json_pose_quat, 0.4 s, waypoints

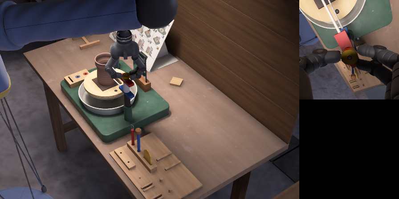R 602 -221 1043, 0 0 -100, 90 -44 0, 27, tips 0 -26 159, 15 24 161, -15 24 160. Base. Camera -58 -1430 2106, 41 64 -65, 84 -54 0
{"arm": {"position": [0.602, -0.221, 1.043], "rotation": [0.001, -0.850, -0.527, 0.000], "gripper": 0.027, "thumb": [0.000, -0.026, 0.159], "index": [0.015, 0.024, 0.161], "middle": [-0.015, 0.024, 0.160]}, "base": [0.000, 0.000, 0.000]}

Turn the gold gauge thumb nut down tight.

{"arm": {"gripper": 0.014, "thumb": [0.000, -0.017, 0.154], "index": [0.015, 0.014, 0.157], "middle": [-0.015, 0.015, 0.156]}}
